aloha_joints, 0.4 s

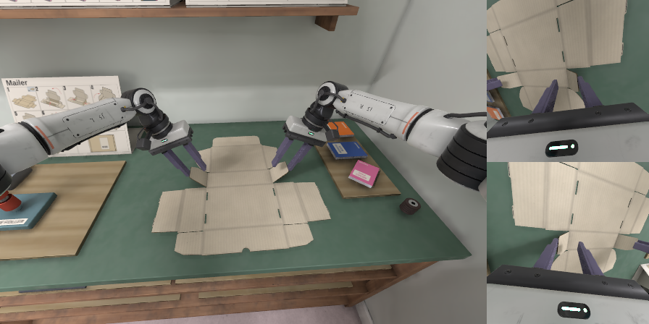R joints 84 24 -93 48 -70 75 -162, 614 -154 77, -1 36 -93, -4 93 36, 51. L joints 83 28 -90 58 -75 72 -151, 602 142 77, 2 -36 -93, -4 93 -36, 51. Torso joints 365. Base. Camera 150 -3 539, 72 -2 -69, -3 -100 0
[1.442, 0.486, -1.579, 1.013, -1.314, 1.258, -2.631, 0.40, 1.465, 0.423, -1.622, 0.843, -1.230, 1.306, -2.826, 0.40, 0.365, 0.000, 0.000, 0.000]

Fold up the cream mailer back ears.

[1.430, 0.438, -1.537, 0.997, -1.275, 1.236, -2.619, 0.28, 1.459, 0.378, -1.593, 0.832, -1.174, 1.289, -2.809, 0.28, 0.364, 0.000, 0.000, 0.000]
